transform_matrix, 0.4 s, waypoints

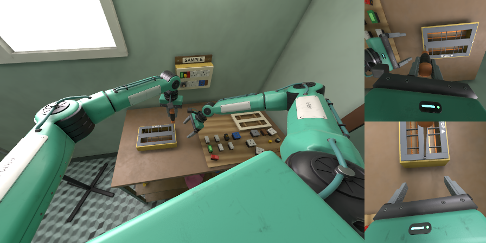R 557 -262 83, 21 54 -82, 97 -21 11, 100. L 586 -180 224, 0 1 -100, 53 85 1, 28. Base. Head -24 49. Camera 127 -35 713, 60 -27 -75, -41 -91 0
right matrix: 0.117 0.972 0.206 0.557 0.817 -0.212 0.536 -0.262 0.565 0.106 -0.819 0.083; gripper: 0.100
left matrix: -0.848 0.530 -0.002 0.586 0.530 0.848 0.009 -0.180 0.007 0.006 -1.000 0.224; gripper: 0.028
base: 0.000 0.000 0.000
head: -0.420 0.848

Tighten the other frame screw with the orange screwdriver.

right matrix: 0.117 0.972 0.205 0.556 0.818 -0.212 0.536 -0.263 0.564 0.105 -0.819 0.082
left matrix: -0.671 0.742 -0.003 0.587 0.742 0.671 0.010 -0.181 0.009 0.005 -1.000 0.229; gripper: 0.000
head: -0.418 0.849
